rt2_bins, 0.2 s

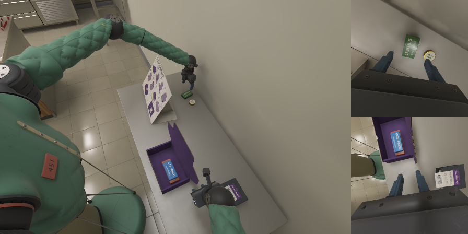R 571 -222 1040, 0 41 -91, 100 0 0, 33. L 893 489 914, 1 0 -100, 21 -98 0, 82. Base. Camera 391 -330 1814, 26 52 -81, 91 -42 2

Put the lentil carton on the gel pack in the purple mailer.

0 146 136 121 135 128 128 178 130 129 126 128 128 128 64 128 128 128
